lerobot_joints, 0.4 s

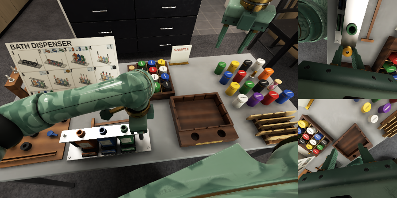R joints 132 78 -114 109 -121 118 -145, 415 -424 310, 1 1 -100, -71 -71 -1, 59. L joints 75 1 -88 102 108 -119 -148, 337 -72 136, 0 0 -100, 95 -31 0, 25. Torso joints 313. Base. Head -22 55. Camera 142 -27 587, 53 -21 -82, -38 -93 0
{"right_j1.pos": 131.6, "right_j2.pos": 78.4, "right_j3.pos": -113.7, "right_j4.pos": 109.1, "right_j5.pos": -120.8, "right_j6.pos": 118.2, "right_j7.pos": -144.8, "right_grip.pos": 54, "left_j1.pos": 75.5, "left_j2.pos": 0.5, "left_j3.pos": -87.8, "left_j4.pos": 102.1, "left_j5.pos": 108.5, "left_j6.pos": -119.0, "left_j7.pos": -148.0, "left_grip.pos": 23, "t1.pos": 312.7, "forward.pos": 0.0, "left.pos": 0.0, "turn_left.pos": 0.0, "pan.pos": -22.1, "tilt.pos": 55.4}

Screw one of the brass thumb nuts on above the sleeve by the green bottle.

{"right_j1.pos": 131.6, "right_j2.pos": 78.4, "right_j3.pos": -113.7, "right_j4.pos": 109.1, "right_j5.pos": -120.8, "right_j6.pos": 118.2, "right_j7.pos": -144.8, "right_grip.pos": 54, "left_j1.pos": 75.5, "left_j2.pos": 0.5, "left_j3.pos": -87.7, "left_j4.pos": 102.3, "left_j5.pos": 108.1, "left_j6.pos": -119.0, "left_j7.pos": -148.0, "left_grip.pos": 37, "t1.pos": 312.6, "forward.pos": 0.1, "left.pos": -0.1, "turn_left.pos": 0.0, "pan.pos": -22.1, "tilt.pos": 55.4}
